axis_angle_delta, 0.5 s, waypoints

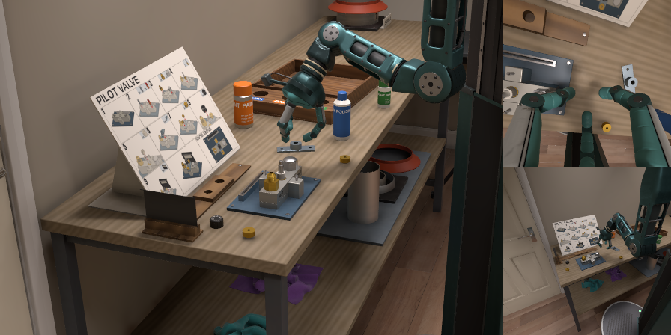R 306 -234 953, 13 -26 -96, -88 -47 1, 43, tips 0 -30 152, 26 15 152, -26 15 152. Base. Camera 1010 1365 1636, -32 -86 -40, -93 36 -3

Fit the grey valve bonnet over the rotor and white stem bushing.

position: -7.1 -9.7 -2.1; rotation: -0.92 -0.40 0.01 14.4; gripper: 4.3; thumb: 0.0 0.0 0.0; index: 0.0 0.0 0.0; middle: 0.0 0.0 0.0
base: 0.0 0.0 0.0
